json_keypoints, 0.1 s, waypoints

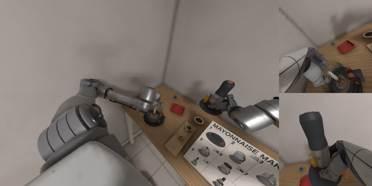R 701 52 296, 27 67 -69, 93 -36 2, 37, tips 14 23 134, 26 75 135, 8 77 135, -11 47 60. L 546 348 167, 6 2 -100, -95 -31 -6, 27, tips 15 -29 134, 25 -72 136, 7 -72 135, -11 -44 72. Base. Camera 115 64 724, 51 56 -65, 73 -68 0
{"right": {"points": [668.8, -28.5, 378.4, 674.3, 62.4, 295.1, 728.0, 42.0, 296.2], "thumb": [14.0, 22.7, 134.0], "index": [26.4, 75.2, 135.3], "middle": [7.8, 77.4, 135.5], "ring": [-10.9, 46.9, 60.3]}, "left": {"points": [538.7, 346.3, 286.4, 523.9, 341.3, 165.2, 568.1, 355.5, 168.1], "thumb": [15.1, -29.1, 133.9], "index": [25.3, -71.8, 135.6], "middle": [6.6, -72.0, 135.1], "ring": [-11.0, -43.7, 71.7]}, "base": [0.0, 0.0, 0.000]}

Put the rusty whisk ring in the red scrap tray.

{"right": {"points": [669.0, -28.6, 380.2, 680.8, 59.5, 296.9, 720.7, 44.9, 297.9], "thumb": [13.0, 59.9, 120.9], "index": [23.7, 56.6, 130.1], "middle": [6.9, 58.4, 127.5], "ring": [-10.9, 46.3, 60.4]}, "left": {"points": [537.5, 346.2, 225.0, 523.4, 341.1, 103.6, 567.8, 355.6, 106.9], "thumb": [14.8, -29.0, 133.9], "index": [25.2, -71.9, 135.6], "middle": [6.6, -72.1, 135.1], "ring": [-10.2, -43.2, 71.5]}, "base": [0.9, -0.2, 0.000]}
